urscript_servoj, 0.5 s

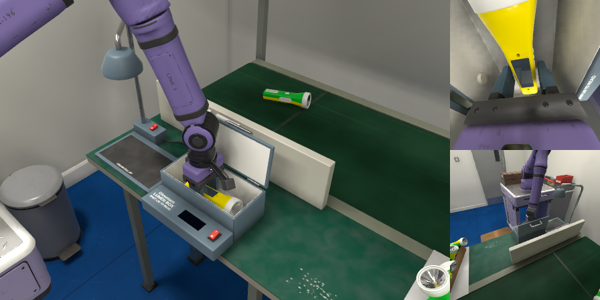R joints 13 59 -13 107 37 18 34, 752 -301 788, 0 -1 -100, -100 -1 0, 44. Camera 230 -844 1529, 58 52 -63, 67 -75 -1
servoj([0.2343, 1.0232, -0.2289, 1.8631, 0.6425, 0.3180, 0.5913])
rq_move(135)

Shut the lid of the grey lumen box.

servoj([0.1882, 0.9036, -0.2973, 1.9058, 0.6050, 0.4200, 0.6246])
